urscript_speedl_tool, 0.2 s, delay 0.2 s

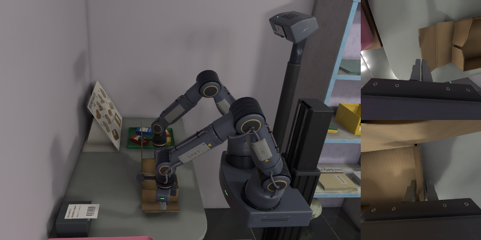R -48 874 1301, 0 100 0, -10 0 99, 21. L -8 803 930, 0 98 18, 9 -18 98, 2. Base. Camera 908, 3 43 90, 100 -7 0

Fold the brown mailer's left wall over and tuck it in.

speedl(in_tool([0.002, -0.001, 0.009, 0.00, 0.00, 0.00]), a=5) # right
rq_move(255) # right
speedl(in_tool([0.003, -0.021, 0.079, -0.20, 0.02, -0.09]), a=5) # left
rq_move(255) # left
set_base([0.000, 0.000, 0.00])
